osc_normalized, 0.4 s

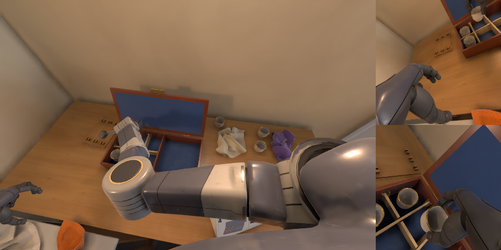R 589 103 902, 0 0 -100, 100 -3 0, 49, tips 15 12 124, 24 77 125, 6 76 125, -10 43 56, -22 42 51. L 346 452 1002, 0 0 -100, -98 20 0, 72, tips 15 -3 124, 24 -90 126, 7 -91 125, -10 -40 66, -21 -39 59. Base. Head -19 53. Camera 103 -21 1553, 57 -20 -80, -32 -95 0

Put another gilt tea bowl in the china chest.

[0.006, 0.005, -0.067, 0.000, 0.000, 0.000, 0.28, 0.000, 0.000, 0.000, 0.000, 0.000, 0.000, 0.000, 0.000, 0.000, 0.000, 0.000, 0.000, 0.000, 0.000, 0.000, 0.000, 0.000, 0.000, 0.000, 0.000, 0.000, -0.51, 0.000, 0.000, 0.000, 0.000, 0.000, 0.000, 0.000, 0.000, 0.000, 0.000, 0.000, 0.000, 0.000, 0.000, 0.000, 0.000, 0.000, 0.000, 0.000, 0.000]
